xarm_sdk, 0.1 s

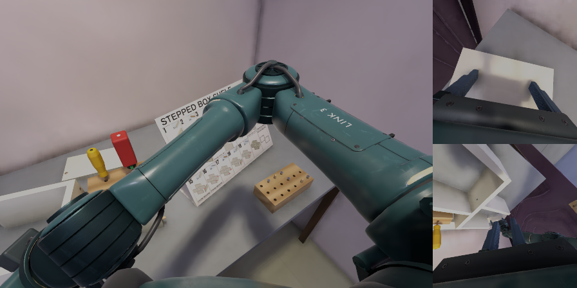R 273 179 257, 26 68 -69, -84 51 20, 23. L 617 574 33, 50 30 -81, 52 -85 0, 110. Base. Head -22 42. Camera 105 -33 579, 69 -28 -67, -37 -93 0
right.set_servo_cartesian([272.8, 179.2, 256.7, 164.0, 44.5, -132.7])
right.set_gripper_position(178)
left.set_servo_cartesian([616.8, 574.5, 33.5, 179.9, -35.6, 31.6])
left.set_gripper_position(847)
base.move(0.0, 0.0, 0.0)
head.move(-21.9, 42.0)

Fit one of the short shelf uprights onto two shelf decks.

right.set_servo_cartesian([274.1, 180.3, 255.7, 164.0, 44.4, -132.8])
left.set_servo_cartesian([615.5, 574.0, 23.6, 179.8, -35.1, 31.6])
